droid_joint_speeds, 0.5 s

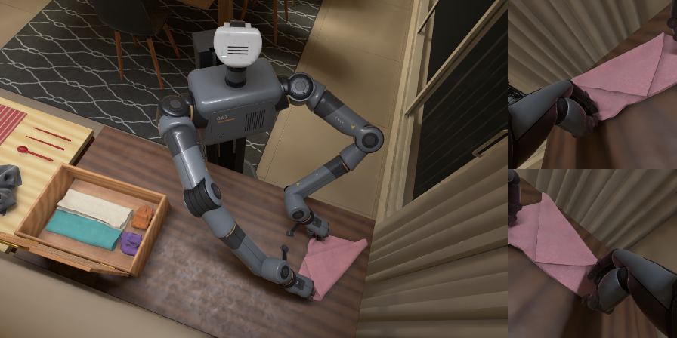R joints 91 16 -135 59 37 7 89, 670 76 832, 5 4 -100, 63 77 6, 30, tips 17 24 123, 26 70 125, 6 70 124, -15 70 121. L joints 66 56 -105 115 34 -90 147, 508 214 816, 6 8 -99, -58 -81 -10, 0, tips 18 -44 120, 25 -61 124, 6 -58 124, -13 -55 121. Torso joints 681. Base. Camera 721 -223 2074, -41 21 -89, 31 95 8

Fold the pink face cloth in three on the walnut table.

[-0.09, -0.03, 0.04, -0.08, -0.01, -0.01, -0.05, 0.69, 0.000, 0.000, 0.000, 0.000, 0.000, 0.000, 0.000, 0.000, 0.000, 0.000, 0.000, 0.000, 0.00, 0.00, 0.00, 0.00, 0.00, 0.00, 0.00, 1.00, 0.000, 0.000, 0.000, 0.000, 0.000, 0.000, 0.000, 0.000, 0.000, 0.000, 0.000, 0.000, 0.000, 0.000, 0.000, 0.000]
